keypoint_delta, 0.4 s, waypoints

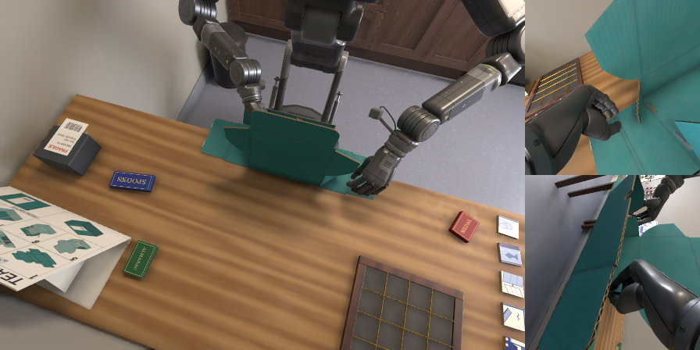R -13 737 427, -34 72 -61, 85 -4 -53, 0, tips 7 42 121, 17 52 123, 7 45 63, -10 43 56, -22 42 51. L 274 724 310, -31 95 6, 41 8 91, 14, tips 15 -32 124, 21 -60 126, 4 -61 125, -12 -60 122, -28 -63 109. Base. Camera 1590, 1 91 41, 100 -1 0

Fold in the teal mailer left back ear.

R499513501499504506499505506t512529486i506473484m500500500r500500500l501499501 L512504506455484485468483507t501492498i499506498m500506499r500502500l500503500 B500500500
